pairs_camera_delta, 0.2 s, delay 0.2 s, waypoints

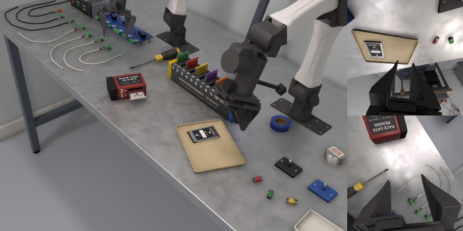R -203 -282 1462, -18 94 28, -94 -8 -34, 75. L 184 22 1138, -33 86 39, 30 49 -82, 33. Camera 839, 4 -78 -63

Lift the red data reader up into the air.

R: position x=+17 y=+30 z=-28 rotation rx=-6.9 ry=-28.0 rz=-20.1 | L: position x=-132 y=-38 z=+21 rotation rx=+16.8 ry=-10.2 rz=+2.3 grip=-33
